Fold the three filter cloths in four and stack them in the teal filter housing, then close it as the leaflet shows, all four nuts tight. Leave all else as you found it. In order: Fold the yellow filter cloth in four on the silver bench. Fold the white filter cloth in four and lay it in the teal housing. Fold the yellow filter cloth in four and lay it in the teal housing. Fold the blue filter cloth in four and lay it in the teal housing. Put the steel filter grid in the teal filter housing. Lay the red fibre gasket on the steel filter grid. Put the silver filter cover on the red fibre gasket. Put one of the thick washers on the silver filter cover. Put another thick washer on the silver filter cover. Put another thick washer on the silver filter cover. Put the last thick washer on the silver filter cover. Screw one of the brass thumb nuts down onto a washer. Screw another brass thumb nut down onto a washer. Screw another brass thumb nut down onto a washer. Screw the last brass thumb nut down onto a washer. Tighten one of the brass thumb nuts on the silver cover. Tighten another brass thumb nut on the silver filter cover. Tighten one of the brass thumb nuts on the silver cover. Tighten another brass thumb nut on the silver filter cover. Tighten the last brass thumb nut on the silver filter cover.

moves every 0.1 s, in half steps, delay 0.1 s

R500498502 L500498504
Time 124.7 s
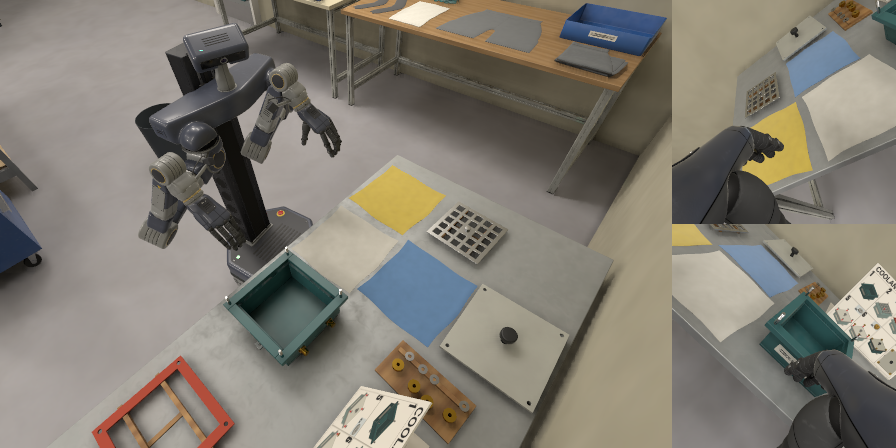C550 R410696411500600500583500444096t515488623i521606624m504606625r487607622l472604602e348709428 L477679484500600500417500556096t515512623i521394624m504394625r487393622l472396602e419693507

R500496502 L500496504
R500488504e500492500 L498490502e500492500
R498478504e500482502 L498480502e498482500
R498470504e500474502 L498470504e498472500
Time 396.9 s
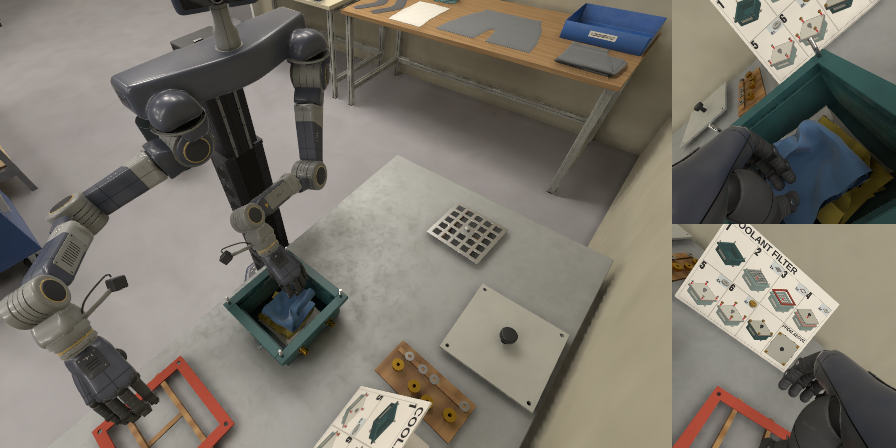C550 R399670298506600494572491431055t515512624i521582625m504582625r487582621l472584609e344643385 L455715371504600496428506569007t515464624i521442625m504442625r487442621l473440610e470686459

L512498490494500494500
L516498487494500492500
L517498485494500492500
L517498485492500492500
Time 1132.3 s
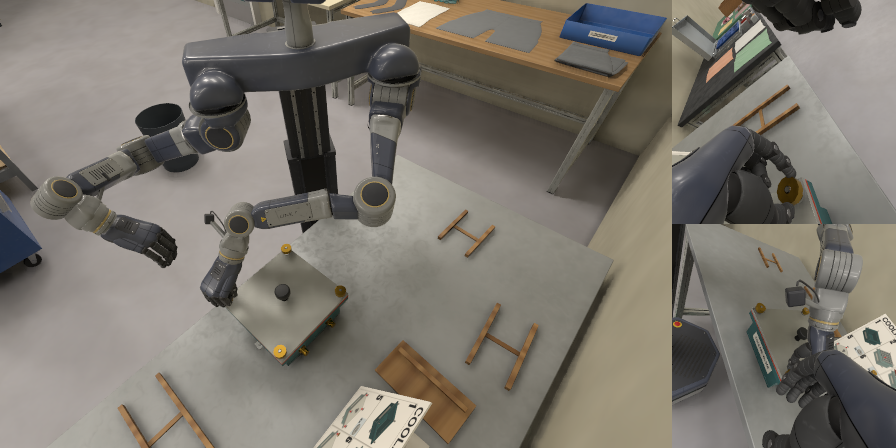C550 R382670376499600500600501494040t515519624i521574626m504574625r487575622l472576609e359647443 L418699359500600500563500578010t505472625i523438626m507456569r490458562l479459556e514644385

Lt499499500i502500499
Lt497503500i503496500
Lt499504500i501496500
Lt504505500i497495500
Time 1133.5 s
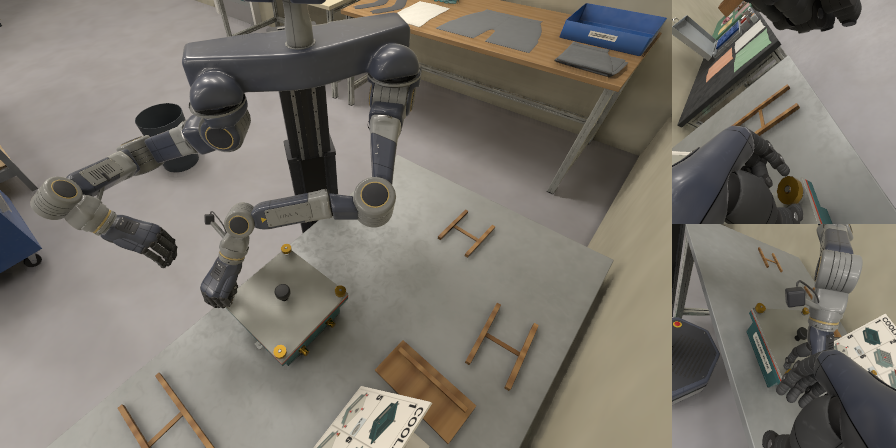C550 R382670376499600500600501494040t515519624i521574626m504574625r487575622l472576609e359647443 L418699359500600500563500578019t514477625i516429626m506457574r490459564l478461559e514644385

Lt501493500i500506500
Lt501499499i501507499
Lt501495499i500505499
Lt501490497i501509497m500500498r500500498l501500499
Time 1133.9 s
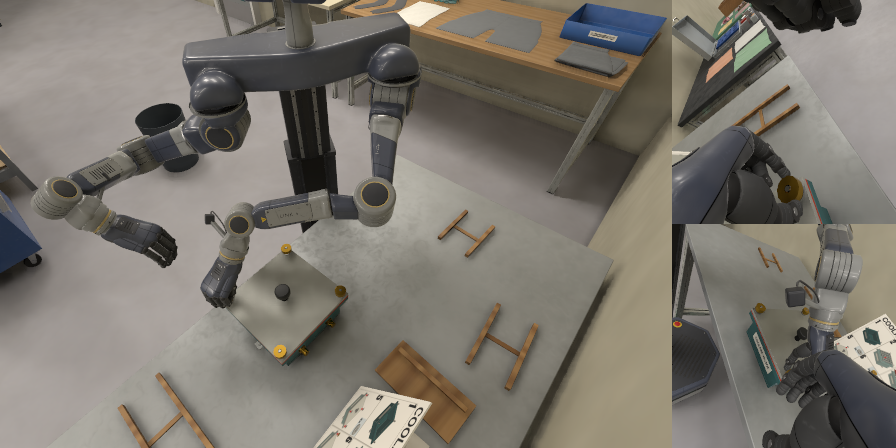C550 R382670376499600500600501494040t515519624i521574626m504574625r487575622l472576609e359647443 L418699359500600500563500578014t515474625i515434626m506457574r490460566l478461559e514644385

Lt501486497i501511497m500500497r500500497l501500497
Lm500500497
Lm500500497r500500497l501500497
Lm500500497r500500497
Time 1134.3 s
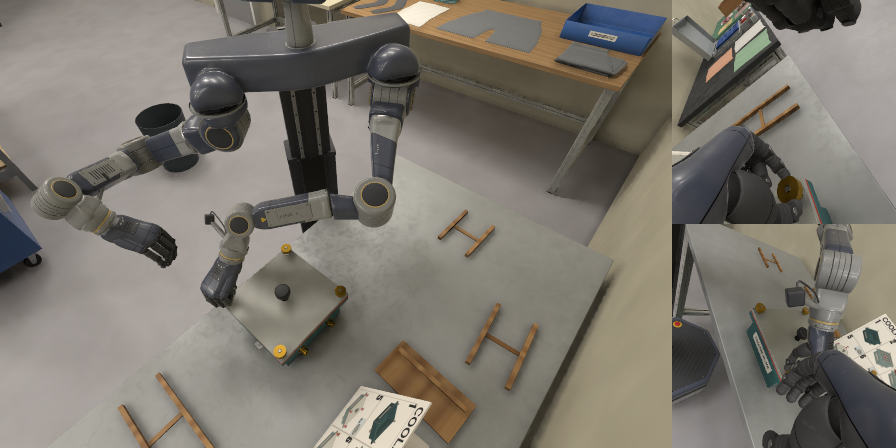C550 R382670376499600500600501494040t515519624i521574626m504574625r487575622l472576609e359647443 L418699359500600500563500578012t515473625i515435626m506457571r490460563l479461557e514644385

Lm500500497l501499498
Lm500500497r500500497l500500498
hold
Lm500500497r500499497l500500498
hold
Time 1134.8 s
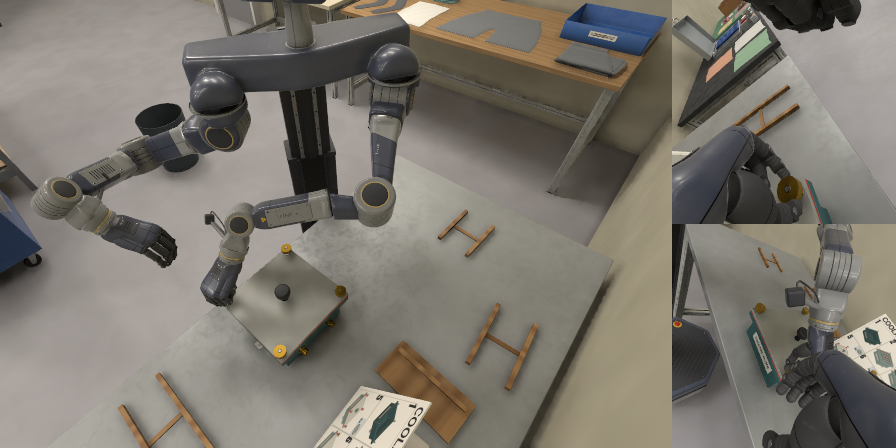C550 R382670376499600500600501494040t515519624i521574626m504574625r487575622l472576609e359647443 L418699359500600500563500578012t514473625i515435626m506456567r490460559l479461554e514644385

Lm500500497r500499498
Lm500499498l500499499
hold
Lm500499499r499499499l500499499
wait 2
Lr500499499l500499499
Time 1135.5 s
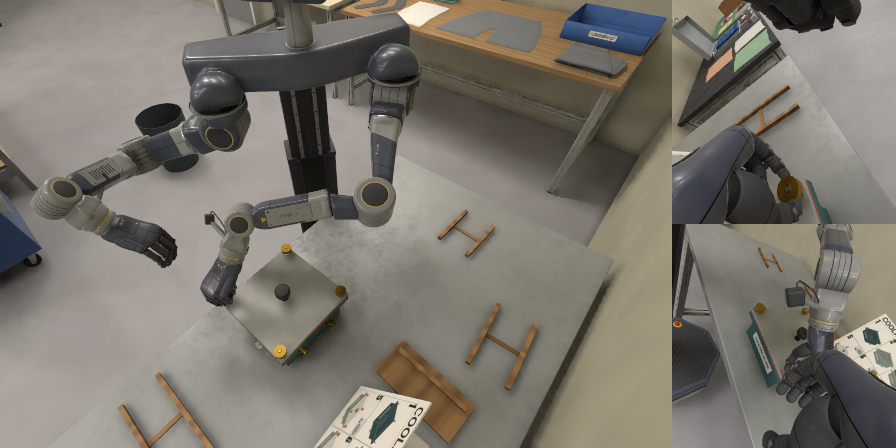C550 R382670376499600500600501494040t515519624i521574626m504574625r487575622l472576609e359647443 L418699359500600500563500578013t514473625i515435626m506455563r490458557l478459551e514644385

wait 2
Lt501495499i501505499m500500501r500501501l500501501
Lt500504500i500496500m500500502r500501502l500501502
Lt500505500i500495500m500500503r500501503l501501503
Lm500500503r500500503
Ll501500502
Lm500500502r500500502
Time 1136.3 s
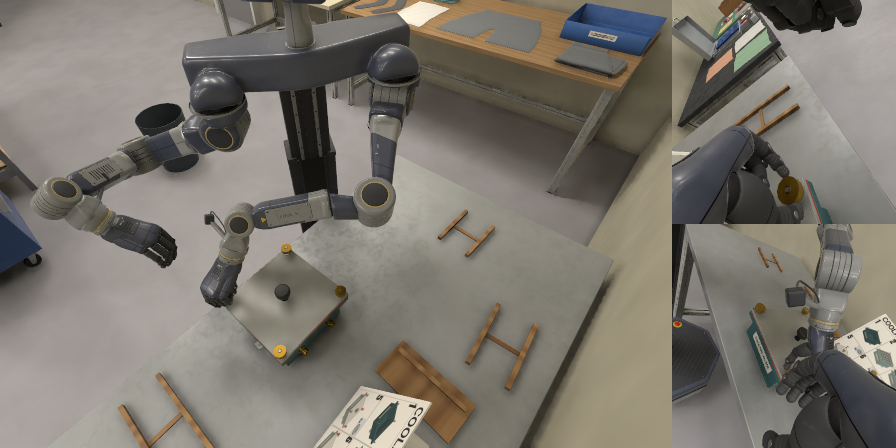C550 R382670375499600500600501494040t515519624i521574626m504574625r487575622l472576609e359647443 L418699359500600500563500578020t514477625i515431626m507455566r490459559l478460553e514644385

Lt500499500i500502500l500500501
Lt500494499i500506499m500500502
Lt501488498i501512498r500500501l500500501
Lt501485498i502514498
Lt498487498i502513498
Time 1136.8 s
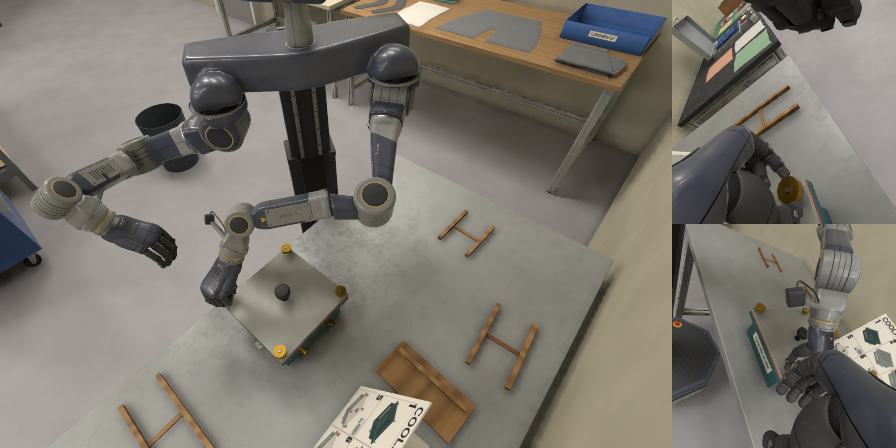C550 R382670376499600500600501494040t515519624i521574626m504574625r487575622l472576609e359647443 L418699359500600500563500578014t514474624i515435625m507455569r490459561l478460555e514644385

hold
Lt497487497i504512496m500500501r500501501
Lt497486497i505513496
Lt497485497i505513496l501501501
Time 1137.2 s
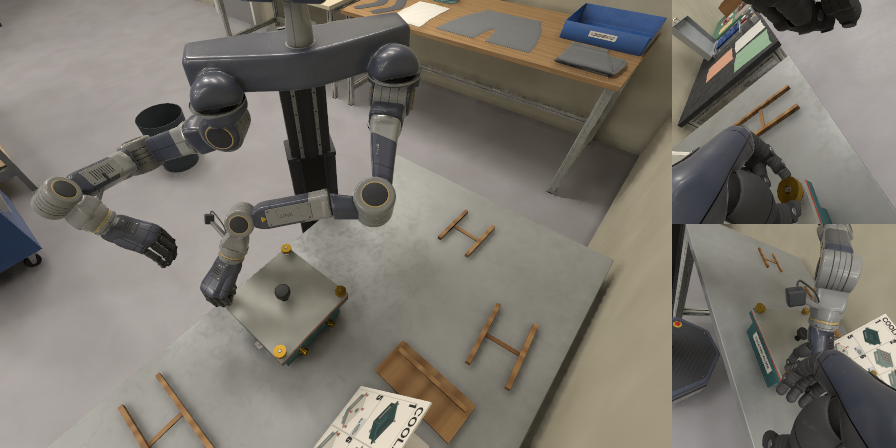C550 R382670376499600500600501494040t515519624i521574626m504574625r487575622l472576609e359647443 L418699359500600500563500578013t512473625i516436626m507455569r490459562l478460555e514644385

Lt497484498i503513497
Lt498483498i502514496
Lt500483498i501514496
Lt502484498i500514496
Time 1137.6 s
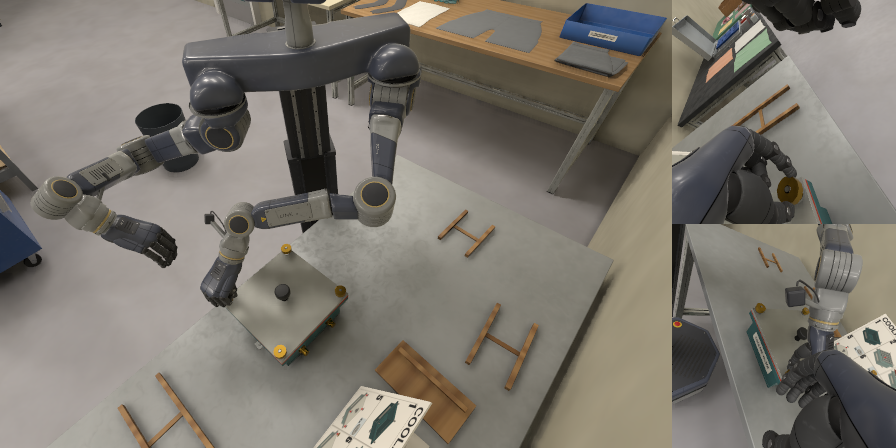C550 R382670376499600500600501494040t515519624i521574626m504574625r487575622l472576609e359647443 L418699360500600500563500578009t504470625i525439626m507455570r490460563l479461556e514644385

Lt497497500i503502500
Lt496500500i504498500
Lt496502500
Lt501504500i500495500
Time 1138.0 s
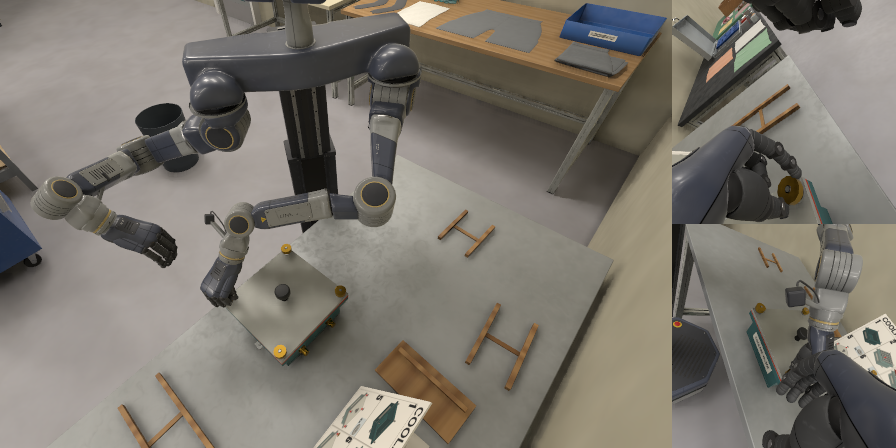C550 R382670376499600500600501494040t515519624i521574626m504574625r487575622l472576609e359647443 L418699359500600500563500578005t498468625i530441626m507455570r490460563l479461556e514644385

Lt508507500i493492500
Lt514508500i487492500
Lt514507500i486494500
Lt510500499i491501499
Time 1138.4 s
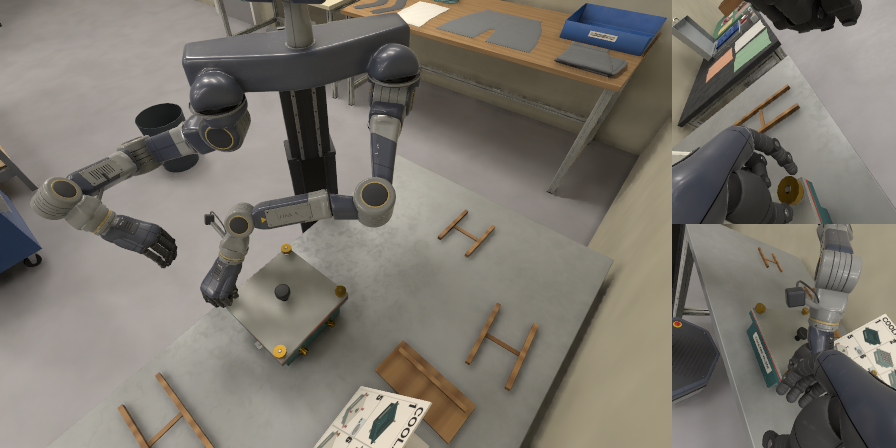C550 R382670376499600500600501494040t515519624i521574626m504574625r487575622l472576609e359647443 L418699359500600500563500578015t505474625i524433626m507455570r490460563l479461556e514644385

Lt505492499i497509499
Lt502486498i500514498
Lt499487498i502513498
Lt498487497i502512497
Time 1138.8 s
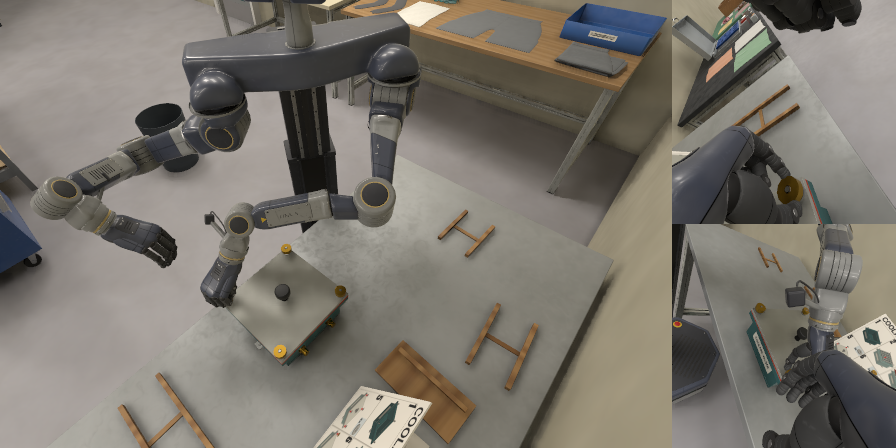C550 R382670376499600500600501494040t515519624i521574626m504574625r487575622l472576609e359647443 L418699359500600500563500578014t514474625i515435626m507455570r490460563l479461556e514644385

Lt498487497i503512496
Lt497486497i504513496
Lt497485497i505513496
Lt496484497i504513496
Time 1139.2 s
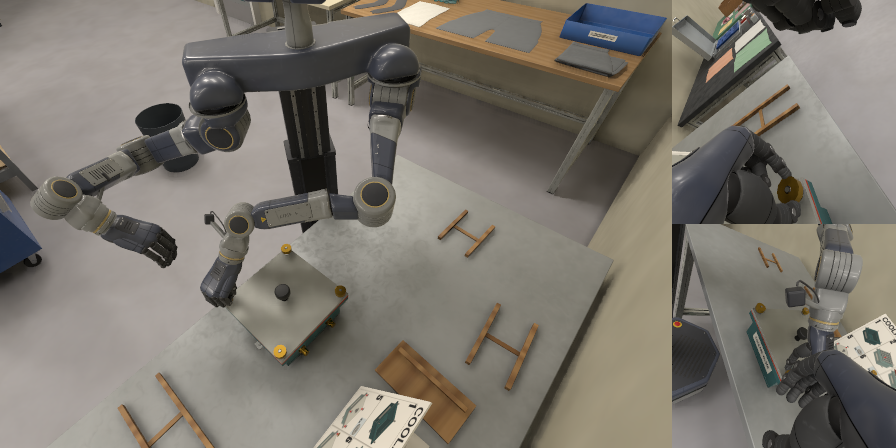C550 R382670376499600500600501494040t515519624i521574626m504574625r487575622l472576609e359647443 L418699359500600500563500578013t512473625i518436626m507455570r490460563l479461556e514644385

Lt497483498i503514497
Lt498483498i502515497
Lt500483498
Lt494495499i503503499
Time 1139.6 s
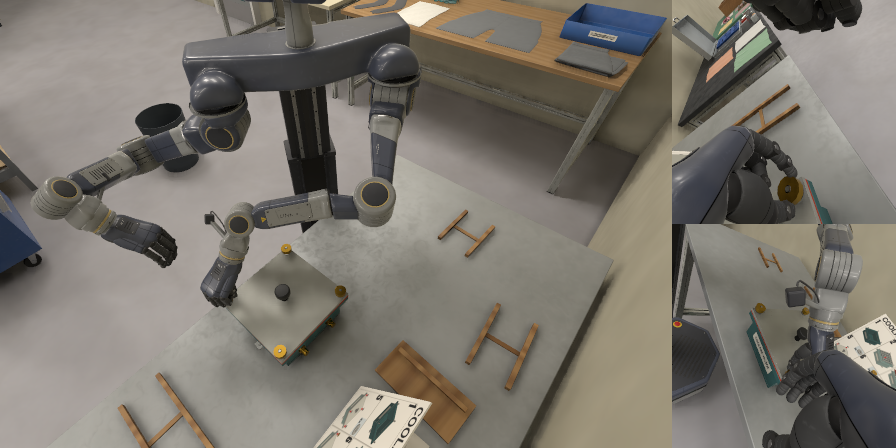C550 R382670376499600500600501494040t515519624i521574626m504574625r487575622l472576609e359647443 L418699359500600500562500578009t505471626i526439626m507455570r490460563l479461556e514644385

Lt494498499i504500499
Lt494499499i505499500
Lt498502500i501497500
Lt505505500i495493500
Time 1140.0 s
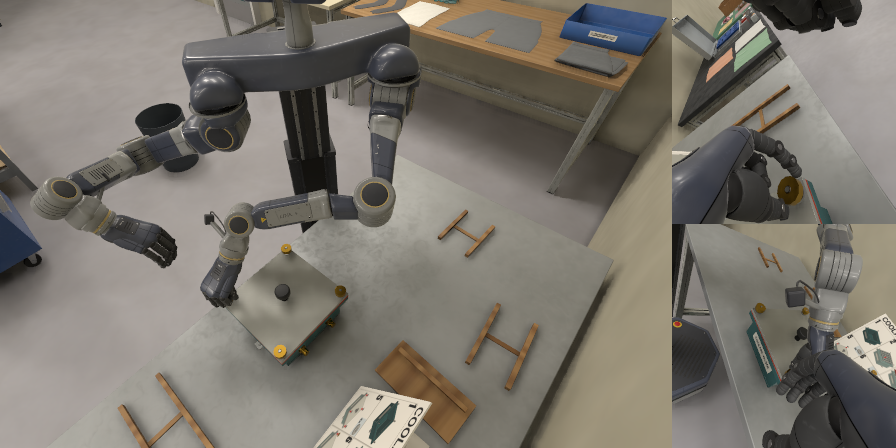C550 R382670375499600500600501494040t515519624i521574626m504574625r487575622l472576609e359647443 L418699359500600500563500578007t498469625i531440626m507455570r490460563l479461556e514644385

Lt512508500i488492500
Lt515507500i486493500
Lt511503499i489499499
Lt506495499i495506499
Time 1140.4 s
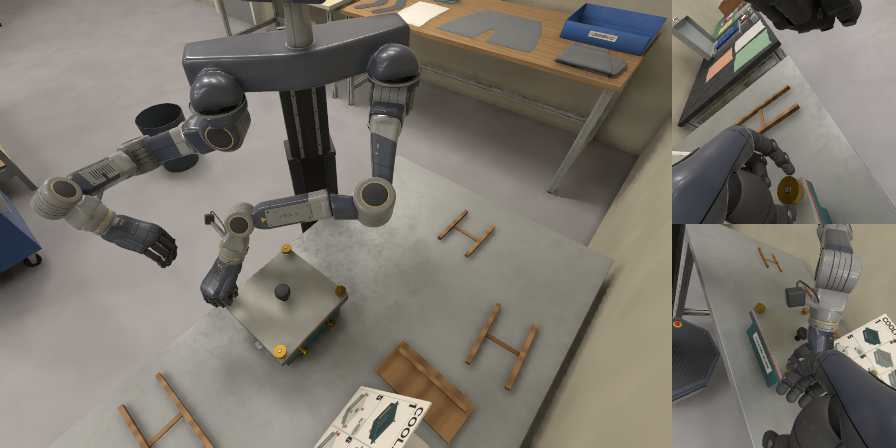C550 R382670376499600500600501494040t515519624i521574626m504574625r487575622l472576609e359647443 L418699359500600500563500578017t508476625i521432626m507455570r490460563l479461556e514644385

Lt503488498i499512498
Lt502486498i501514498
Lt499487497i502513497
Lt498487497i503513497
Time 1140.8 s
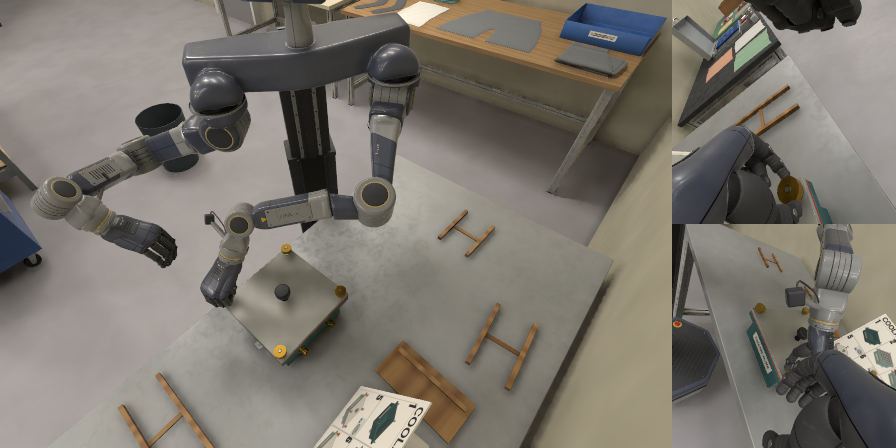C550 R382670376499600500600501494040t515519624i521574626m504574625r487575622l472576609e359647443 L418699359500600500563500578014t514474625i515435626m507455570r490460563l479461556e514644385

Lt497486497i504513496
Lt496485497i504513496
Lt495484497i505514496
Lt495483497i505515496
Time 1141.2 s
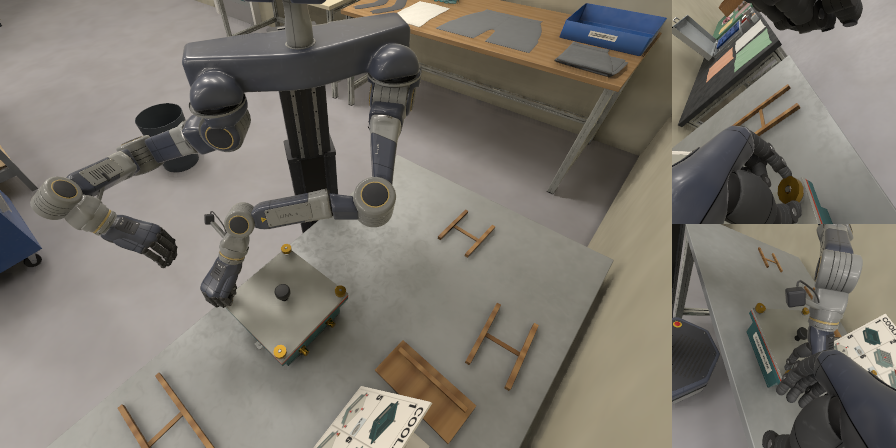C550 R382670376499600500600501494040t515519624i521574626m504574625r487575622l472576609e359647443 L418699359500600500562500578014t512474625i518435626m507455570r490460563l479461556e514644385

Lt496482497i504516496
L504500498t497482498i501514497
hold
Lt491495499i503500500
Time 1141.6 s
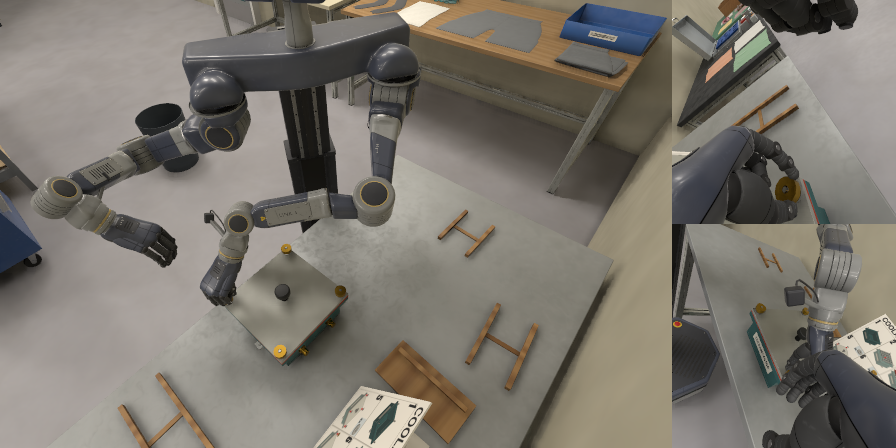C550 R382670376499600500600501494040t515519624i521574626m504574625r487575622l472576609e359647443 L418699360500600500563500578008t508471626i527441626m507455570r490460563l479461556e514644385

Lt489498498i505496500
Lt491499498i505494500
Lt500503499i499493500
Lt509507500i491492500
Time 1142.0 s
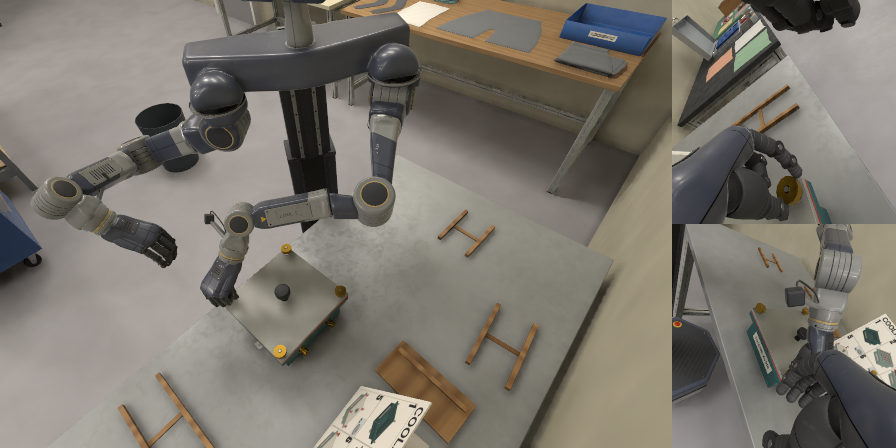C550 R382670375499600500600501494040t515519624i521574626m504574625r487575622l472576609e359647443 L418699359500600500563500578007t497469625i531440625m507455570r490460563l479461556e514644385

L502496506t515508500i486492500
Lt514505500i487496500
Lt509498499i493502499
Lt504491499i498510499
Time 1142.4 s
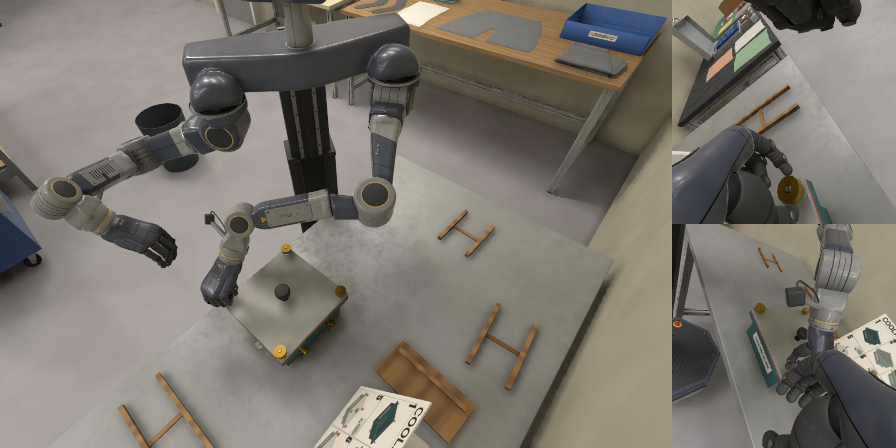C550 R382670376499600500600501494040t515519624i521574626m504574625r487575622l472576609e359647443 L418699359500600500563500578018t511476625i518431625m507455570r490460563l479461556e514644385

Lt502486498i501514498
Lt498487498i501513498
Li502512497
Lt497487497i503513497
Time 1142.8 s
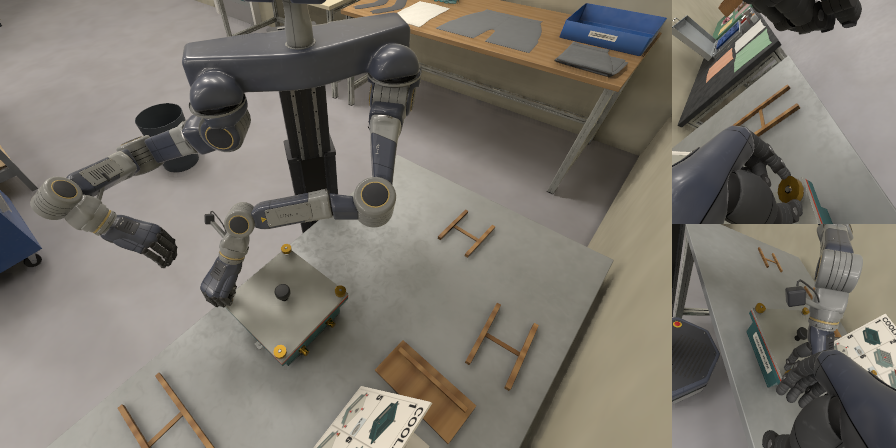C550 R382670376499600500600501494040t515519624i521574626m504574625r487575622l472576609e359647443 L418699359500600500563500578013t514473625i515435626m507455570r490460563l479461556e514644385

Lt496486497i504513496
Lt496485497i505514496
Lt495484497i505515496
Lt494483497i504515496
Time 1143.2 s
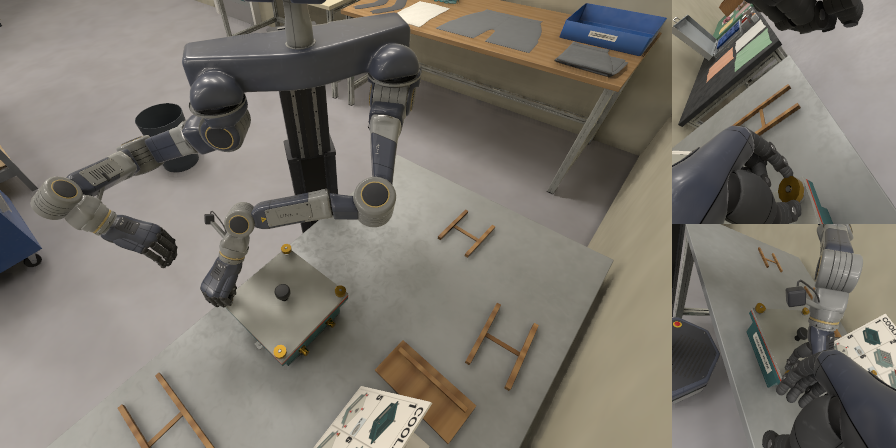C550 R382670376499600500600501494040t515519624i521574626m504574625r487575622l472576609e359647443 L418699359500600500562500578013t512473626i521435626m507455570r490460563l479461556e514644385

Lt495482497i502516496
Lt497483498i500513497
Lt491495499i503501500
Lt489497498i504498500
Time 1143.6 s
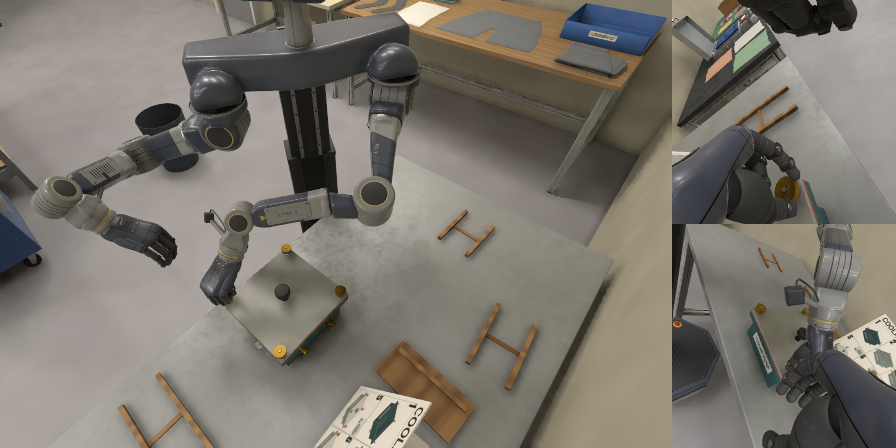C550 R382670376499600500600501494040t515519624i521574626m504574625r487575622l472576609e359647443 L417698361500600500563500578006t507470627i528443626m507455570r490460563l479461556e514644385

Lt490498498i505496500
Lt498501499i501495500
Lt506507500i494492500
Lt513508500i487492500
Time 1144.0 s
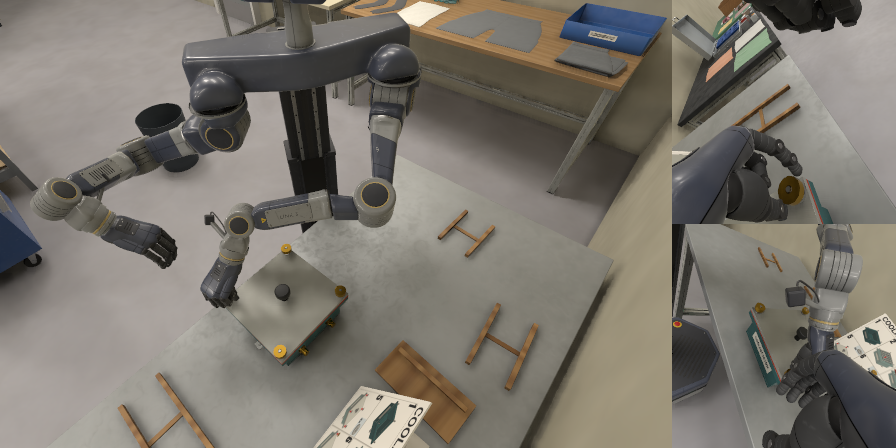C550 R382670375499600500600501494040t515519624i521574626m504574625r487575622l472576609e359647443 L418699359500600500563500578007t497469625i532439626m507455570r490460563l479461556e514644385

Lt515507500i486494500
Lt510501500i490500500
Lt506494499i496507499
Lt503487498i500513498
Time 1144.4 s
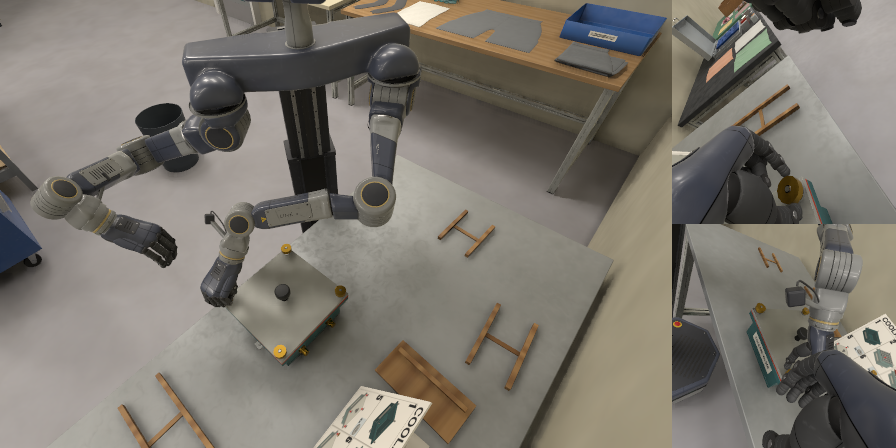C550 R382670376499600500600501494040t515519624i521574626m504574625r487575622l472576609e359647443 L418699359500600500563500578017t513476625i516432626m507455570r490460563l479461556e514644385

Lt502486497i501513497
Lt498487497i502512497
Lt497487497i503512497
Lt497487497i504513496
Lt496486497i504513496
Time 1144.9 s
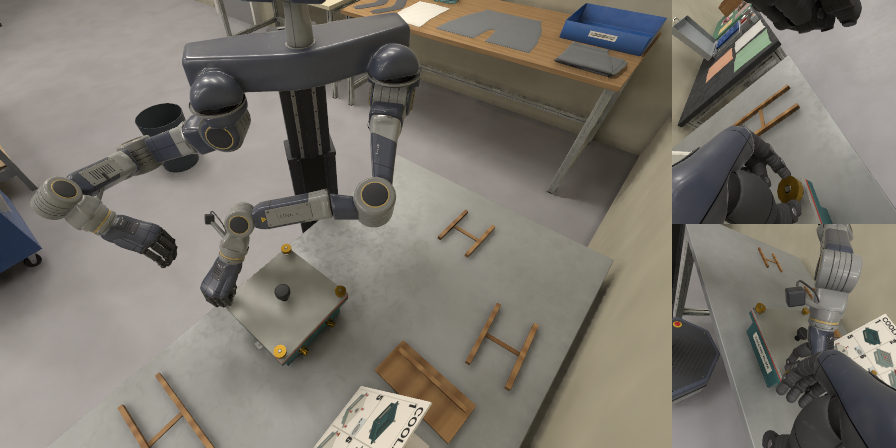C550 R382670376499600500600501494040t515519624i521574626m504574625r487575622l472576609e359647443 L418699359500600500563500578013t513473625i517435626m507455570r490460563l479461556e514644385

Lt495485497i504514496
Lt494484498i504515497
Lt494483498i504516497
Lt495482497i502516496
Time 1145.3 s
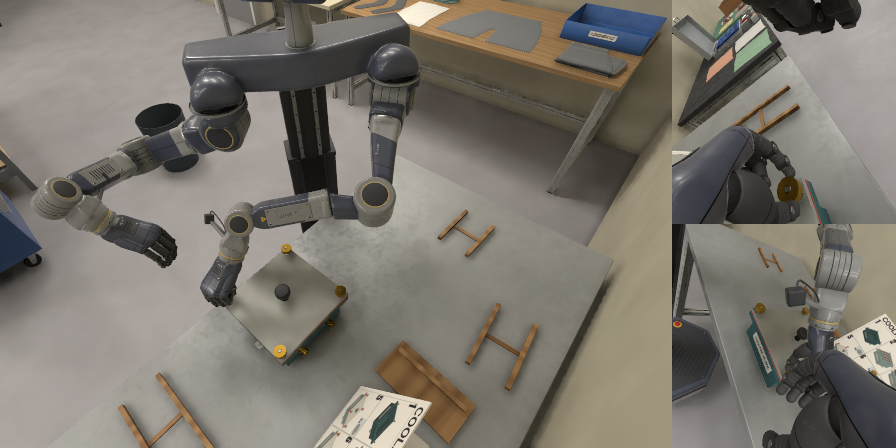C550 R382670376499600500600501494040t515519624i521574626m504574625r487575622l472576609e359647443 L418699360500600500562500578012t511473626i522436626m507455570r490460563l479461556e514644385

Lt498483497
L506500494t491496498i504498500
Lt489499498i505495500
Lt491500499i504494501
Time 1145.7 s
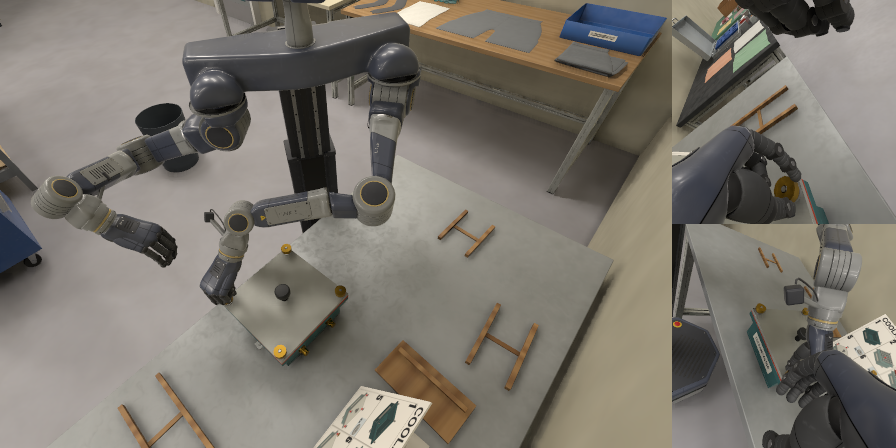C550 R382670376499600500600501494040t515519624i521574626m504574625r487575622l472576609e359647443 L417698361500600500563500578005t506470626i528444625m507455570r490460563l479461556e514644385

L502498496t500503499i497493500
Lt510507500i490492500
Lt515507500i486493500
Lt513504500i488497500
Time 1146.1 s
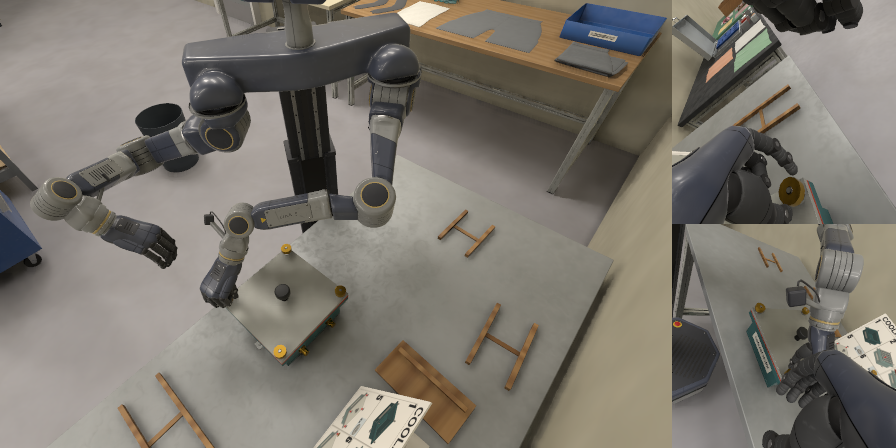C550 R382670375499600500600501494040t515519624i521574626m504574625r487575622l472576609e359647443 L418699359500600500563500578013t502472625i527435626m507455570r490460563l479461556e514644385

L502498504t508496499i494504499
Lt503489498i498511498
Lt502486498i501514498
Lt499487498i502513498
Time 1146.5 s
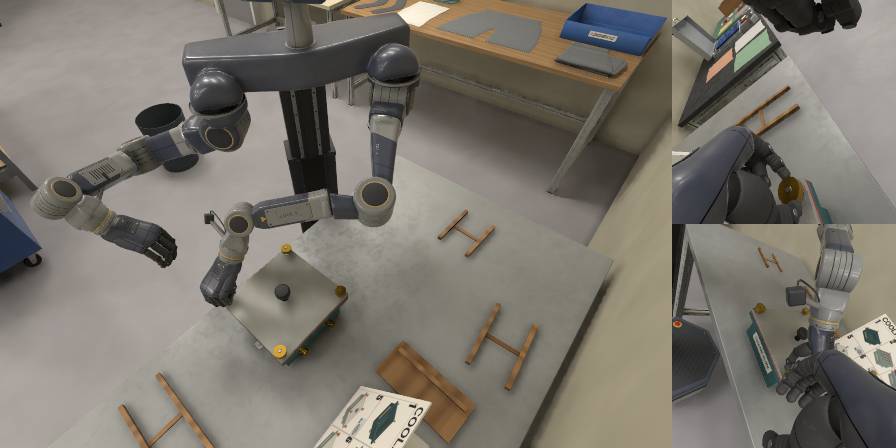C550 R382670376499600500600501494040t515519624i521574626m504574625r487575622l472576609e359647443 L418698359500600500563500578014t514474625i515435625m507455570r490460563l479461556e514644385

Lt498487497
Lt497487497i503512496
Lt496486497i504513496
Lt496485497i505513496
Lt495484497i505514496
